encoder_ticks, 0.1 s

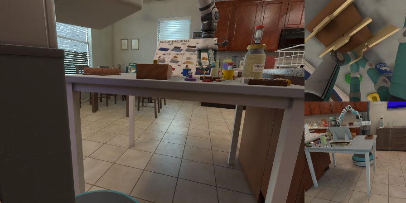R joints -1 48 90 0 41 -124, 647 13 900, 0 0 -100, -57 82 0, 5, tips 0 -9 147, 111 -36 131, 7 8 148, -7 9 148, -111 -36 131. Torso joints 760. Base. Camera -91 -486 888, 60 77 -21, 79 -61 3
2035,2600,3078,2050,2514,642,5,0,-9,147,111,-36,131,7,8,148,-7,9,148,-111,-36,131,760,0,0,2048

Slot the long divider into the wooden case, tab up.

2034,2599,3077,2050,2514,642,0,0,2,140,107,-35,134,0,0,141,0,1,141,-107,-35,134,760,0,0,2048
